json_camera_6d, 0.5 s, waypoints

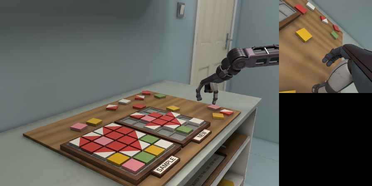R 268 27 1042, -4 96 28, -71 -22 67, 51, tips 12 8 105, 20 71 106, 6 71 105, -8 34 55, -18 33 49. Base. Camera 360, 4 -96 -27
{"arm": {"position": [0.268, 0.027, 1.042], "rotation": [-0.705, 0.169, -0.688, -0.708, -0.225, 0.670], "gripper": 0.051, "thumb": [0.012, 0.008, 0.105], "index": [0.020, 0.071, 0.106], "middle": [0.006, 0.071, 0.105], "ring": [-0.008, 0.034, 0.055], "little": [-0.018, 0.033, 0.049]}, "base": [0.000, 0.000, 0.000]}

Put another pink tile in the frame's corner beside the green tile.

{"arm": {"position": [0.309, 0.032, 1.075], "rotation": [-0.737, 0.158, -0.657, -0.674, -0.232, 0.701], "gripper": 0.051, "thumb": [0.012, 0.007, 0.105], "index": [0.020, 0.071, 0.106], "middle": [0.006, 0.071, 0.105], "ring": [-0.008, 0.034, 0.055], "little": [-0.018, 0.033, 0.049]}, "base": [0.000, 0.000, 0.000]}
